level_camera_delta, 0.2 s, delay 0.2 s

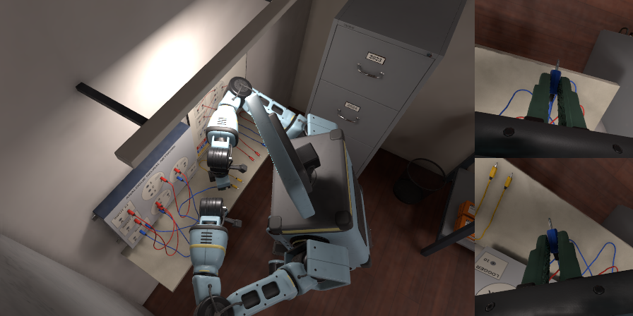R -49 1075 558, 3 100 1, 24 1 -97, 11. L -68 1105 380, 3 100 -2, -48 -1 -87, 11. Base. Camera 1346, 1 84 54, 100 -1 0

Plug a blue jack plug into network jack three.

R500500501499500501489 L501500501500500500489 B506505527
